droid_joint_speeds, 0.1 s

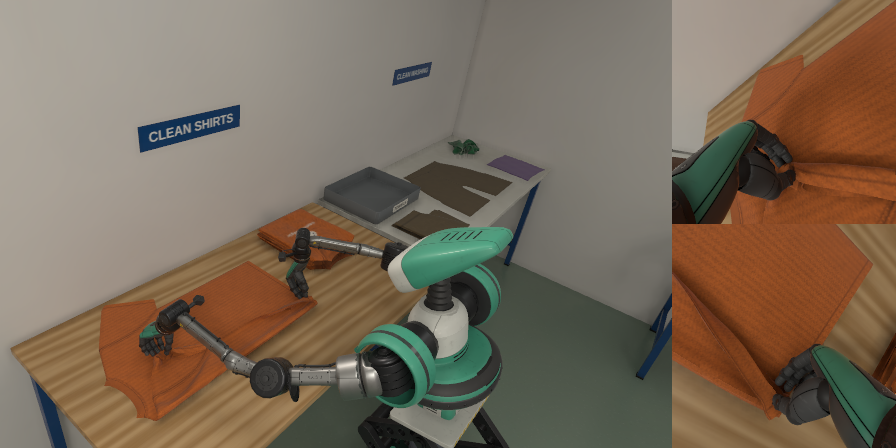R joints 89 14 -71 55 -108 96 -143, 589 -73 841, -63 1 -78, 78 1 -63, 11, tips 15 35 124, 21 62 127, 4 61 125, -14 63 123, -30 65 110. L joints 75 33 -29 44 42 -70 -1, 708 421 835, -11 -1 -99, -99 -9 11, 10, tips 15 -36 124, 20 -60 126, 4 -62 125, -13 -62 123, -30 -65 111. Torso joints 182. Base. Camera -260 989 1964, 49 -70 -51, -77 -63 11

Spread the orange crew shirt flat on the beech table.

[0.00, 0.04, 0.00, 0.07, -0.03, -0.07, 0.02, 0.55, 0.000, 0.000, 0.000, 0.004, 0.021, -0.003, 0.000, 0.024, 0.000, 0.000, 0.000, 0.000, 0.001, 0.019, -0.001, -0.03, 0.01, 0.02, 0.03, 0.00, 0.09, 0.00, 0.55, 0.000, 0.000, 0.000, 0.000, 0.000, 0.000, 0.000, -0.018, -0.002, 0.002, -0.022, -0.004, 0.003, -0.010, -0.001, 0.000, 0.000, 0.000, 0.00]
